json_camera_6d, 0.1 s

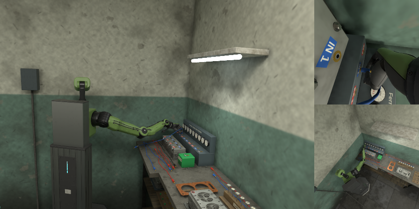R 252 277 2010, 81 58 -12, 31 -23 92, 0, tips 14 36 106, 18 57 109, 7 45 63, -10 43 55. Base. Camera 1513, 5 -99 -16
{"arm": {"position": [0.252, 0.277, 2.010], "rotation": [-0.503, 0.782, 0.368, 0.310, -0.234, 0.921], "gripper": 0.000, "thumb": [0.014, 0.036, 0.106], "index": [0.018, 0.057, 0.109], "middle": [0.007, 0.045, 0.063], "ring": [-0.010, 0.043, 0.055]}, "base": [0.000, 0.000, 0.000]}

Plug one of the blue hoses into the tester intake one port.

{"arm": {"position": [0.252, 0.292, 2.012], "rotation": [-0.501, 0.771, 0.393, 0.303, -0.269, 0.914], "gripper": 0.000, "thumb": [0.021, 0.062, 0.086], "index": [0.025, 0.029, 0.085], "middle": [0.007, 0.045, 0.063], "ring": [-0.010, 0.043, 0.056]}, "base": [0.000, 0.000, 0.000]}
